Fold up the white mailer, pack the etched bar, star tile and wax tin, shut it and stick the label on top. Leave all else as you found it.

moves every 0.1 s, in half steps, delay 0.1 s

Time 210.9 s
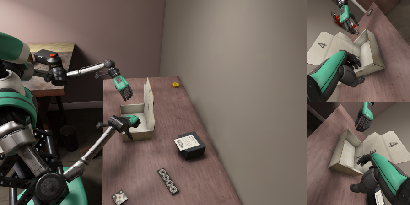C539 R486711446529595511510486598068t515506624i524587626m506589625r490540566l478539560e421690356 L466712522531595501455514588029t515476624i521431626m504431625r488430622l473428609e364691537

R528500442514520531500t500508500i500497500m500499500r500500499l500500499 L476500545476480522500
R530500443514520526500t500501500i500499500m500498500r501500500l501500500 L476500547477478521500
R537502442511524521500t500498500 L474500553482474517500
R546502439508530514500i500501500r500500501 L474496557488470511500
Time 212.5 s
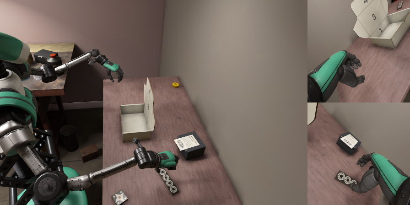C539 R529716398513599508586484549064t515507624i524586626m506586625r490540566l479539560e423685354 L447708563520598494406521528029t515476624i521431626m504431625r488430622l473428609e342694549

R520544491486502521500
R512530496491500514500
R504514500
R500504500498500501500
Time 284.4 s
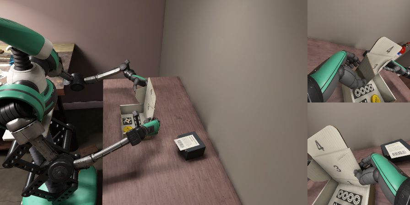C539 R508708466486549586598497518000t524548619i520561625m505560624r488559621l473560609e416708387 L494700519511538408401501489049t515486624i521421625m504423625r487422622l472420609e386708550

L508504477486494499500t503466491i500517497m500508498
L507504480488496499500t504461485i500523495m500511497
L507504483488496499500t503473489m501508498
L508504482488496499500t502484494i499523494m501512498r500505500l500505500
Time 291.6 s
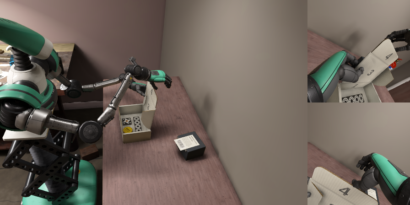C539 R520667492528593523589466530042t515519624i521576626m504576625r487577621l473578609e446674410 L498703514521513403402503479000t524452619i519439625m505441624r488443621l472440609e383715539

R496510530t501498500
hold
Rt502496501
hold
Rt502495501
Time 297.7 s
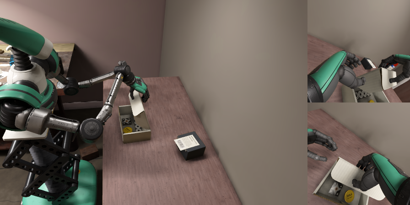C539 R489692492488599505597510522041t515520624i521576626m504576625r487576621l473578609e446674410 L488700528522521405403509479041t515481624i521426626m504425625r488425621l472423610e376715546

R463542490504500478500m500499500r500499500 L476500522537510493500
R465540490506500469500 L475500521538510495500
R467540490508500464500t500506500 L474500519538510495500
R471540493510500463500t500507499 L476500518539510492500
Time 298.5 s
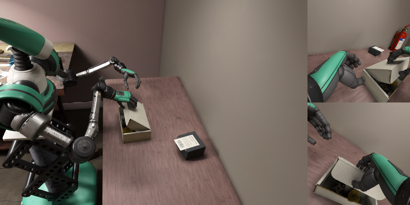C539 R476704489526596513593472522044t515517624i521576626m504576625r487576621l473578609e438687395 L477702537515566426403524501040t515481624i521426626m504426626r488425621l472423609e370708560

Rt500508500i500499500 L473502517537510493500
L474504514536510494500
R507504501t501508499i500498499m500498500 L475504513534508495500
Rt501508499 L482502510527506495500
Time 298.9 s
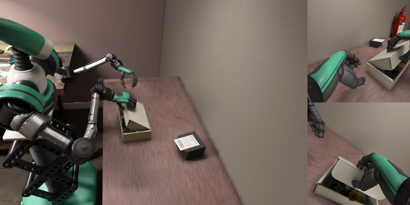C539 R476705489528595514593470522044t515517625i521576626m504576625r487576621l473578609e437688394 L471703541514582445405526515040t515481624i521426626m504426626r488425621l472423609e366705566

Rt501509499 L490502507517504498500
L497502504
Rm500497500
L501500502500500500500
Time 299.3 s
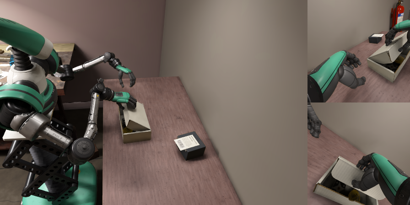C539 R476705489528595514593470522043t515518625i521575625m504576626r487576621l473578609e437688394 L469703543514588454405526520040t515481624i521426626m504426626r488425621l472423609e363703568

Rm500497499
R504506500501500497500t501510499i500498500r500497500l500497500
R500510500501500490500i500497500r500495500l500494500 L502502499
R495516498504500482500t501509499l500495500e491506484
R486522496507500471500r500499500e486512478
R481530494510500463500e478522476
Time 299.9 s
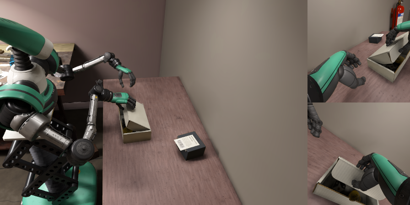C539 R475706489533593515591464522043t515518625i521574625m504575625r487574622l473573609e437688393 L469703543514588454405526520040t515481624i521426626m504426626r488425621l472423609e363703568

R479536495509500459500e473528480
R482536496510500460500e476526486
R487532498508500468500t500507499
R493526499505500477500
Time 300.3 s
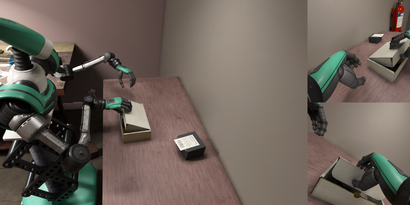C539 R472711488556580521578440519040t515520624i521574625m504575625r487574622l473572609e432693388 L469703543514588454405526520040t515481624i521426626m504426626r488425621l472423609e363703568

R498514501
Rt501506499
R503502501r500498500
hold
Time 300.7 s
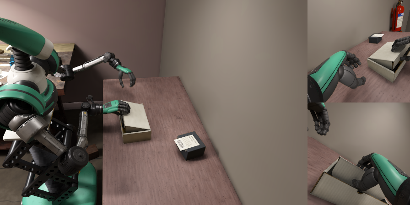C539 R470714488564573523571432517040t514520624i521574625m504575625r487574622l473572609e430695388 L469703543514588454405526520040t515481624i521426626m504426626r488425621l472423609e363703568

R503502501498500501500
R502500499498500505500m500498500
R502500499496498514500t501504500m500499500
R498498496495496523500t500501500i500499500r500499500
R495496496491494530500t500499500i500501500m500501500r500501500l500501500
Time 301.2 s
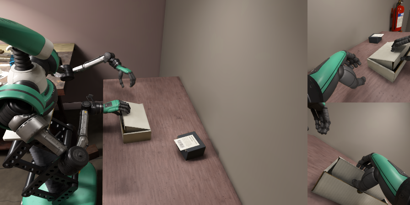C539 R470714488559577522575437519041t515519624i521574625m504575625r487574622l473572609e430695387 L469703543514588454405526520040t515481624i521426626m504426626r488425621l472423609e363703568

R495496496490494533500i500502500m500502500r500502500l500502500
R495498496490492535500i500500499m500500499r500501500l500501500e514478497
R495504496488492536500t499500500i500500499m500500499r500501500l500501500
R495508496487490534500t499499500i500501500r500501500l500502500
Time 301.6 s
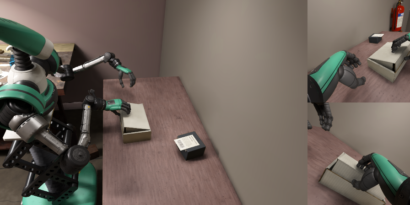C539 R469714487538590519587458527044t515518624i521576625m504579625r487576622l472574609e432691386 L469703543514588454405526520040t515481624i521426626m504426626r488425621l472423609e363703568

R495518496486490533500m500499500
R496522497485490531500t500499500m500498500l500501500
R496524497485492531500i500499500m500497500
R497520499487492527500
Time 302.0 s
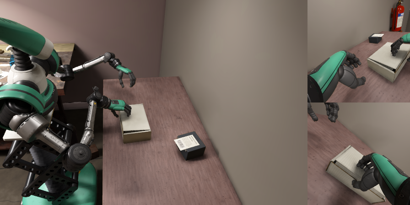C539 R467718486516598511591481536047t514517624i521578625m504580625r487577622l472575609e435689387 L469703543514588454405526520040t515481624i521426626m504426626r488425621l472423609e363703568

R497514499492494518500m500497500
R497508499496496509500m500497500
R499502498
R499496498499500503500e504490500
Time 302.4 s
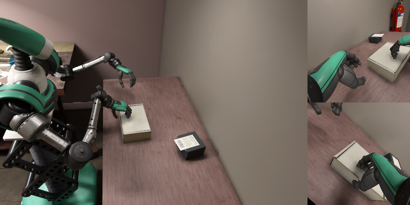C539 R466720485504600506591494540046t514517624i521577625m504579625r487577622l472575609e436687389 L469703543514588454405526520040t515481624i521426626m504426626r488425621l472423609e363703568

R500482496
R500462491t500499500r500501500
R495442482l500504500
R494434476t501499500m500501500
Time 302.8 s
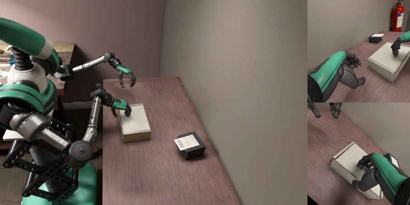C539 R466715484504600506592495540045t514517624i521577625m504576625r487577622l472575609e437685388 L469703543514588454405526520040t515481624i521426626m504426626r488425621l472423609e363703568

R494440476
R497460481
R499480489l500501500
hold
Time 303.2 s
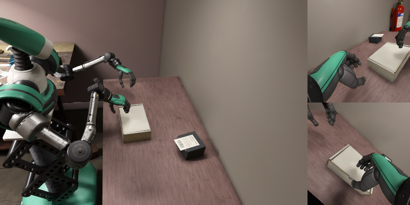C539 R465705480504600506592494540046t515516624i521577625m504577625r487577622l472579609e438681385 L469703543514588454405526520040t515481624i521426626m504426626r488425621l472423609e363703568

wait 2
Ri500501500
Rt500496501i500506502m500503501r500498499
Rt500486501i501515502m501511502r501482491l501491499
Rt500478500i502523500m502521501r502465471l505469488
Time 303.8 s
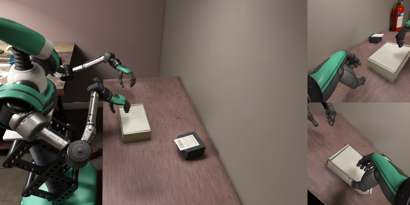C539 R465705480504600506592495540052t515514625i521581626m504579626r487576621l472579609e438681385 L469703543514588454405526520040t515481624i521426626m504426626r488425621l472423609e363703568

Rt500477498i502521498m502524500r503467453l507460466
Ri502513497m501518498r502483460l505473457
Rr501497476
Rr500501491l500500484
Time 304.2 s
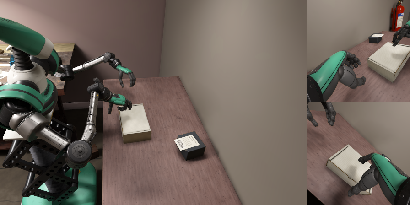C539 R465705480504600506592495540096t515489623i524604625m506605626r490539573l479538570e438681385 L469703543514588454405526520040t515481624i521426626m504426626r488425621l472423609e363703568

Rr500501496
Rr500500498l500500496
R500500504501496502500r500500499
R503502510504490503500
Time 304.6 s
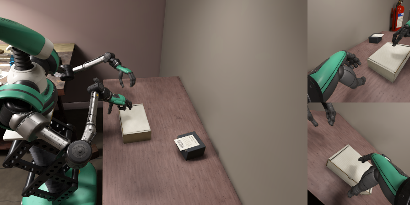C539 R465705480503600506592495540096t515488623i524604625m506606625r490540566l479539560e438681385 L469703543514588454405526520040t515481624i521426626m504426626r488425621l472423609e363703568

R510504518506484503500
R515506524512476505500e490518494
R522504529518470504500e483528493
R531502531525466500500e476532490
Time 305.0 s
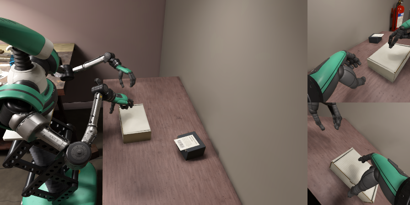C539 R467706484499599512585495552096t515488623i524604625m506606625r490540566l479539560e437682385 L469704543514588454405526520040t515481624i521426626m504426626r488425621l472423609e363703568

R544494531533464494500e475532488
R558490523538468486500e472536486
R574486510543474479500e466538484
R592480493547484470500e462538484
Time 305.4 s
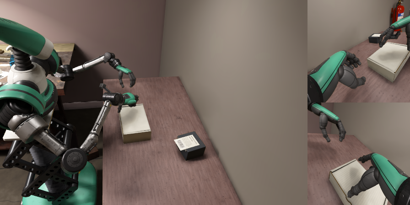C539 R476705491499594533570477568096t515488623i524604625m506606625r490540566l479539560e433689383 L469704543514588454405526520040t515481624i521426626m504426626r488425621l472423609e363703568

R607478471548496463500e459538483
R620480444545510457500e458536482
R627484415540524451500e456534483
R629492389532536451500e456532483
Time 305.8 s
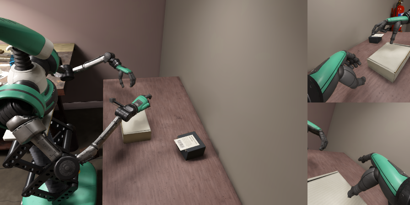C539 R499699485521577560558440556096t515488623i524604625m506607625r490540566l479539560e425696380 L469703543514588454405526520040t515481624i521426626m504426626r488425621l472423609e363703568

R622502368524546453500e457530484
R609510352516552457500e459526488
R591518348508554464500e463522490 L500498500
R572522356500550470500e468518492
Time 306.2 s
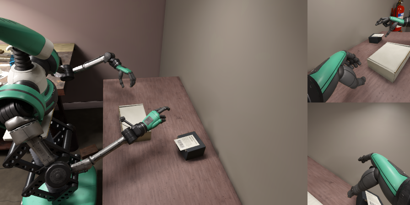C539 R524699459561555558547417529096t515488623i524604625m506607625r490540566l479539560e417701376 L469703543514588454405526520040t515481624i521426626m504426626r488425621l472423609e363703568

R552522374498544479500e475516495
R536520399497536486500e479516500
R520514432497526490500
R510508467
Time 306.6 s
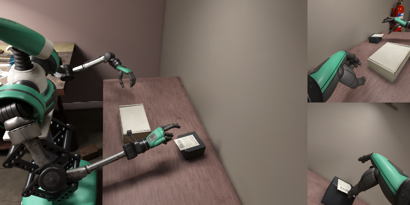C539 R535702434581545537541411518096t515488623i524604625m506607625r490540566l479539560e412704374 L469703543514588454405526520040t515481624i521426626m504426626r488425621l472423609e363703568

hold
hold
hold
hold
hold
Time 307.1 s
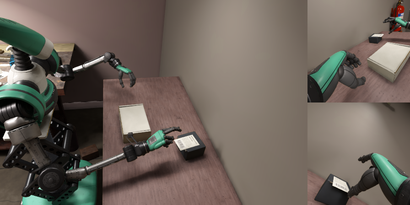C539 R536703432583544534541410517096t515488623i524604625m506607625r490540566l479539560e411704374 L469703543514588454405526520040t515481624i521426626m504426626r488425621l472423609e363703568

hold
R498498501
hold
R498498501
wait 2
R500508500t500503501i500497501m500496501
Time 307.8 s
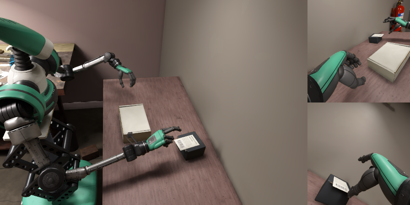C539 R535702432583544534541410517096t515488623i524604625m506607625r490540566l479539560e411705374 L469703543514588454405526520040t515481624i521426626m504426626r488425621l472423609e363703568

R501518502t500508501i500491500m500490500
R503532501t500512501i500489500m500487500
R503542501t500512500i500490499m500488500
R501550502t500511500i500490500m500488500
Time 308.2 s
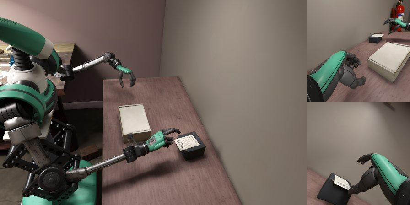C539 R536706432583544534541410517085t515496625i524595626m506597625r490540566l479539560e412703373 L469703543514588454405526520040t515481624i521426626m504426626r488425621l472423609e363703568

R501550502t500512500i500487500m500488500
R501550502t500514500i500487500m500488500
R502548504t500512500i500488500m500488500
R502538504t500510500i500488500m501488500
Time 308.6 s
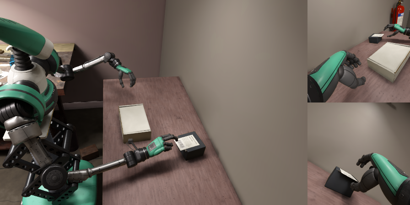C539 R536716432583544534541410517055t515511625i524580625m506582625r490540566l479539560e414702373 L469703543514588454405526520040t515481624i521426626m504426626r488425621l472423609e363703568

R501526502t500509500i500495500m501489500
R502512499t500508500i500495500m500495500
R500504500t500503500i500497500m500497500
Rt500499500i500499500
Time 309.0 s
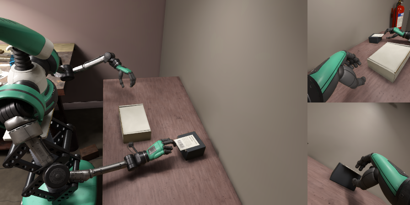C539 R536722433583544534541410517031t515523625i524570625m507568625r490540566l479539560e415702375 L469703543514588454405526520040t515481624i521426626m504426626r488425621l472423609e363703568

Rt500506498i499497499m500496499r500500499l500500499
Rt500502500i500499500m500499500r500501500
R506498503t500505499i500497499m500498499r500500499
R513498507t501508498i500495499m500496499r500500497l501501498
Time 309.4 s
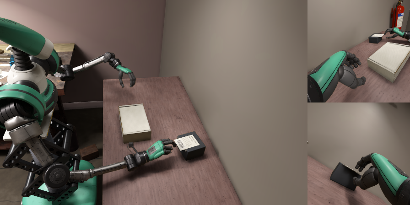C539 R536722433583544534541410517024t515527624i523567625m506566625r490540566l478539559e415702375 L469703543514588454405526520040t515481624i521426626m504426626r488425621l472423609e363703568

R523498513t500499500i500501500m500501500r500500501l501500501
R529500516t500496501m500503501r500500501
R534498516i500503501
R532498517t500500501i500499501m500498501
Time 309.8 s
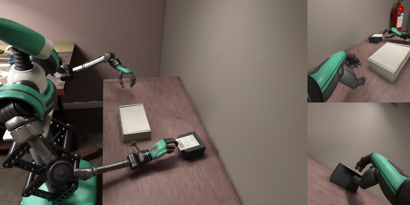C539 R541722435583544534541410517023t515528624i524566625m506566625r490540566l479539559e419701379 L469703543514588454405526520040t515481624i521426626m504426626r488425621l472423609e363703568

R523498513t500504500i500496500m500495500
R513498507t500505500i500495500m500495500
R505498502t500505500i500495500m500494500
Rt500504500i500495500m500495500
